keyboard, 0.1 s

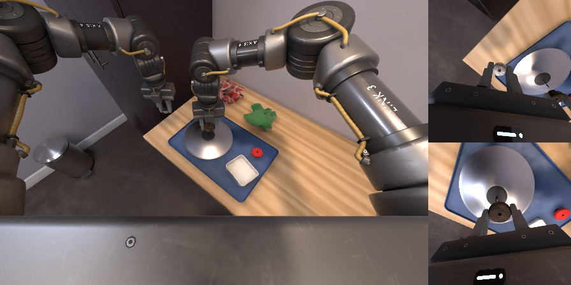R -19 519 399, 0 100 1, 99 0 11, 45. L -205 502 476, 0 100 0, 100 0 -6, 27. Base. Head 0 58. Camera 627, 0 85 52, 100 0 0

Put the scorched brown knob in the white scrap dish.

R> d14 s16 e2 x10 L> x26
